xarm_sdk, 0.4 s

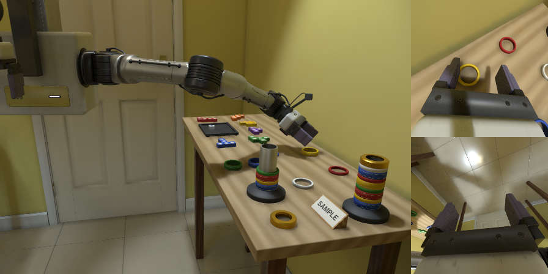R 441 84 275, 0 0 -100, 0 -100 0, 94. L 130 916 69, 44 69 -57, 84 -54 0, 72. Base. Camera 1143 534 394, -95 3 -31, 3 100 1
right.set_servo_cartesian([440.6, 83.9, 274.8, -179.9, 0.0, 0.0])
right.set_gripper_position(850)
left.set_servo_cartesian([130.5, 916.2, 68.6, 180.0, -55.0, 57.6])
left.set_gripper_position(653)
base.move(0.0, 0.0, 0.0)

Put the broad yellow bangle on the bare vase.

right.set_servo_cartesian([440.9, 83.6, 274.8, -180.0, 0.0, 0.0])
left.set_servo_cartesian([115.7, 930.6, 67.2, 180.0, -55.0, 60.1])
base.move(0.0, -0.1, 0.0)
